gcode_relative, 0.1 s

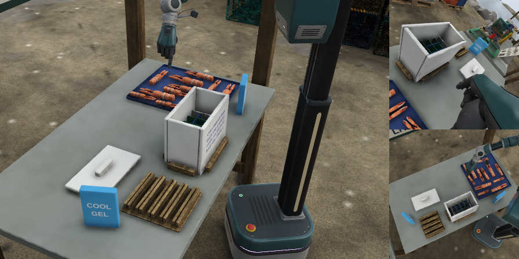R 491 -185 270, -3 -7 -100, 22 97 -8, 72, tips 15 -12 123, 15 106 124, 7 43 74, -10 40 66, -21 39 60. Base. Camera 633 1427 1063, -13 -80 -58, -99 13 4

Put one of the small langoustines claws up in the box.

G91 G1 X-1.6 Y0.0 Z-6.7 A0.1 B0.0 C-0.5 S64.8
M100 (thumb) -0.3 7.6 0.9
M100 (index) 0.0 -3.7 0.9
